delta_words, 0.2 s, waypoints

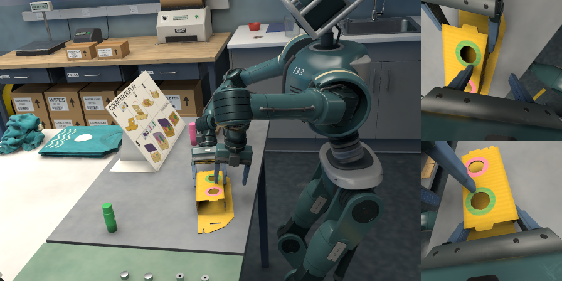R -73 758 1219, 0 71 -70, -100 -1 -2, 87. L -5 723 1167, -18 98 3, 98 18 1, 80. Base. Camera 781, -4 44 90, 100 9 0

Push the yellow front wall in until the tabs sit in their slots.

R near 2 tipaway 0 open 16 L down 6 tipright 1 close 1 B500500500
